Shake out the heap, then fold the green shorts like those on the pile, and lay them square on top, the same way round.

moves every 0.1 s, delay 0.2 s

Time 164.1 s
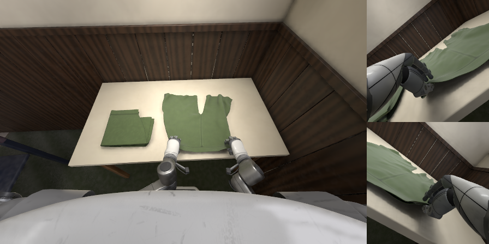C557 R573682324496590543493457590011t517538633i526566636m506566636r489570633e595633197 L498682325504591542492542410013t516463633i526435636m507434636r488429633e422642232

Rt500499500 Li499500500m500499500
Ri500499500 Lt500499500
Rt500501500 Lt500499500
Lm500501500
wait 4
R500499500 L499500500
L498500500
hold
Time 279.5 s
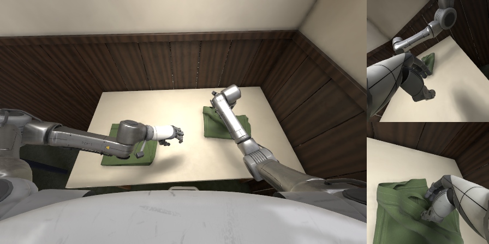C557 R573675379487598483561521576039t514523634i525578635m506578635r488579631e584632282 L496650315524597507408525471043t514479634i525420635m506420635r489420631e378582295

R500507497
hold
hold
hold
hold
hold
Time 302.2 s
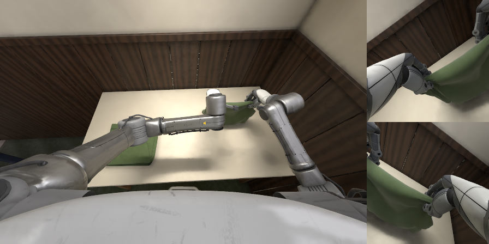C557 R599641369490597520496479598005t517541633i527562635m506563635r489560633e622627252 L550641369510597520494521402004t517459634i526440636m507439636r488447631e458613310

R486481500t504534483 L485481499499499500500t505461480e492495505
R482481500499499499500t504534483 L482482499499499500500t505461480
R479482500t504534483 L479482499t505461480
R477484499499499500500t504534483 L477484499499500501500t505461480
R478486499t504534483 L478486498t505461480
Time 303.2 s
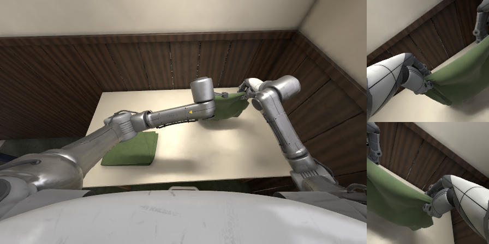C557 R583626369490598517494482598006t517541633i527562635m506563635r489560633e620624265 L534626369510598517496518402004t517459634i526440636m507439636r488447631e447610313

Rt504534483 Lt505461480
Rt504534483 Lt505461480
Rt504534483 Lt505461480
Rt504534483 Lt505461480
R498498499t504534483 L498498498t505461480
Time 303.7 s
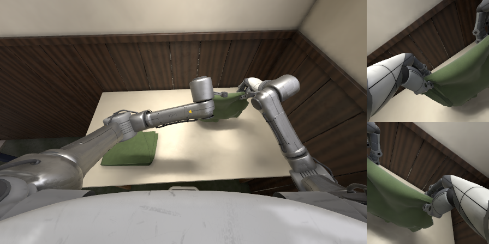C557 R582626369490598517494482598006t517541633i527562635m506563635r489560633e619624266 L533626369509598517496518402004t517459634i526440636m507439636r488447631e447610313

Rt504534483 Lt505461480
Rt504534483 L498499499t505461480
Rt504534483 L498499499t505461480
Rt504534483 Lt505461480
Rt504534483 Lt505461480
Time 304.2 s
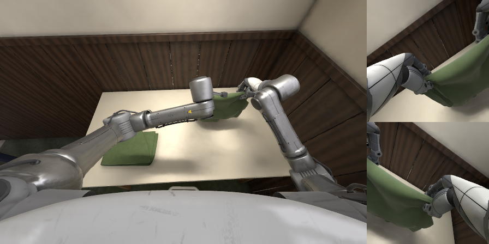C557 R582626369490598517494482598006t517541633i527562635m506563635r489560633e619624266 L533626369509598517496518402004t517459634i526440636m507439636r488447631e446610313

Rt504534483 Lt505461480
Rt504534483 Lt505461480
Rt504534483 Lt505461480
Rt504534483 Lt505461480
Rt504534483 Lt505461480
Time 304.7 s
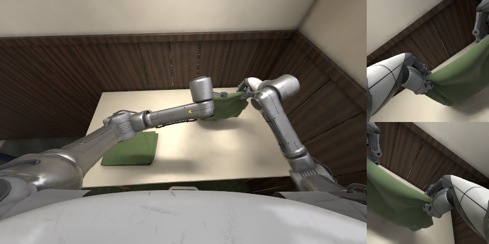C557 R582626369490598517494482598006t517541633i527562635m506563635r489560633e619624266 L533626369509598517496518402004t517459634i526440636m507439636r488447631e446610313

Rt504534483 Lt505461480
Rt504534483 Lt505461480
Rt504534483 Lt505461480
Rt504534483 Lt505461480
Rt504534483 Lt505461480
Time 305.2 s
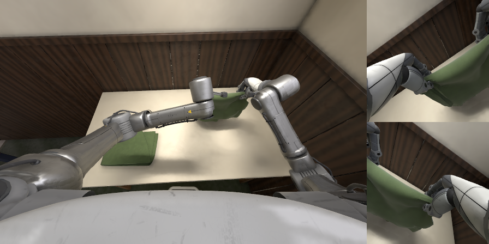C557 R582626369490598517494482598006t517541633i527562635m506563635r489560633e619624266 L533626369509598517496518402004t517459634i526440636m507439636r488447631e446610313

Rt504534483 Lt505461480
Rt504534483 Lt505461480 B499505500
Rt504534483 Lt505461480 B495518500
Rt504534483 Lt505461480 B490533500
Rt504534483 Lt505461480 B487544500
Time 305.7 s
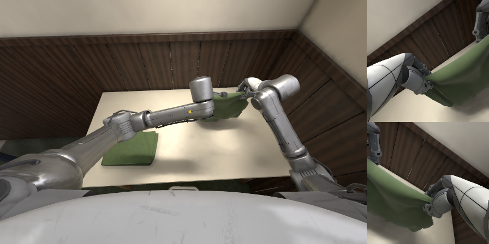C557 R582626369490598517494482598006t517541633i527562635m506563635r489560633e618624266 L532626369509598517496517402004t517459634i526440636m507439636r488447631e446610313

Rt504534483 Lt505461480 B485550500
Rt504534483 Lt505461480 B485552499
Rt504534483 Lt505461480 B487547499
Rt504534483 Lt505461480 B489537500
Rt504534483 Lt505461480 B493523500
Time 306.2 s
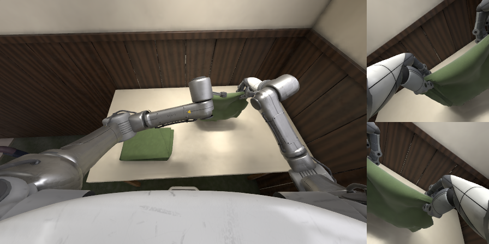C557 R582625369490598517494482598006t517541633i527562635m506563635r489560633e623624267 L533625369510598517496518402004t517459634i526440636m507439636r488447631e450610314

Rt504534483 Lt505461480
Rt504534483 Lt505461480
Rt504534483 Lt505461480
Rt504534483 Lt505461480
Rt504534483 Lt505461480
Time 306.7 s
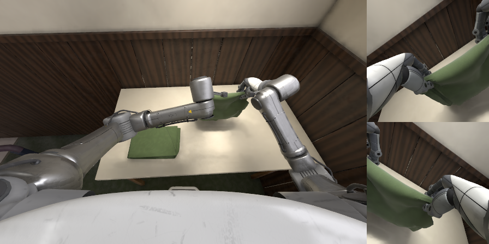C557 R582626369490598517494482598006t517541633i527562635m506563635r489560633e619624266 L533626369509598517496518402004t517459634i526440636m507439636r488447631e446610313

Rt504534483 Lt505461480
Rt504534483 Lt505461480
Rt504534483 Lt505461480
Rt504534483 Lt505461480
Rt504534483 Lt505461480
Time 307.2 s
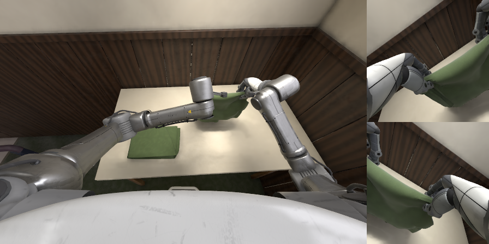C557 R582625369490598517494482598006t517541633i527562635m506563635r489560633e620624266 L533625369509598517496518402004t517459634i526440636m507439636r488447631e447610313

Rt504534483 Lt505461480
Rt504534483 Lt505461480
Rt504534483 Lt505461480
Rt504534483 Lt505461480
Rt504534483 Lt505461480
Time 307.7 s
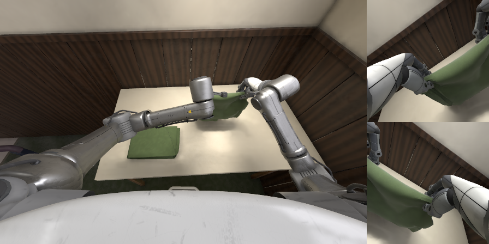C557 R582626369490598517494482598006t517541633i527562635m506563635r489560633e619624266 L533626369509598517496518402004t517459634i526440636m507439636r488447631e446610313

Rt504534483 Lt505461480
Rt504534483 Lt505461480
Rt504534483 Lt505461480
Rt504534483 Lt505461480
Rt504534483 Lt505461480
